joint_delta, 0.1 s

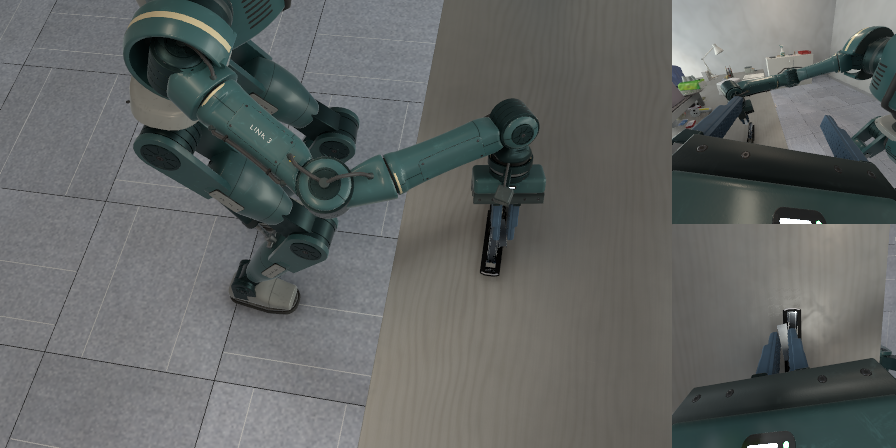R joints 68 30 -63 67 -134 106 106, 582 -310 78, 3 -37 -93, -98 -18 4, 12. L joints 48 32 -22 96 127 -80 112, 441 82 332, -21 -98 -7, -93 22 -31, 110. Torso joints 312. Camera 568 -1013 1270, -19 48 -85, 97 20 -10

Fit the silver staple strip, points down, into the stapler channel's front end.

R516483468477539510591497 L500500500500500500500500
